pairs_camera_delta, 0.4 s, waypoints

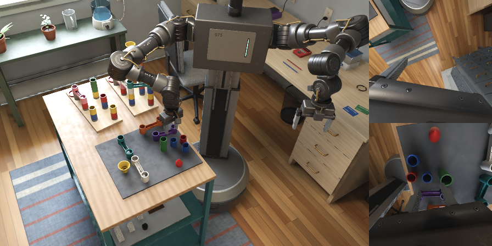R -66 30 1696, -3 70 71, -80 41 -44, 48. L 497 17 1342, -3 71 70, 99 10 -6, 110. Base. Camera 1368, 3 -70 -71

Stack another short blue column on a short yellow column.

R: position x=+70 y=+50 z=+9 rotation rx=+0.1 ry=+0.0 rz=+0.0 | L: position x=+0 y=+0 z=+0 rotation rx=+0.2 ry=+0.0 rz=+0.0 | base forward=+0 left=+0 turn_left=+0.0
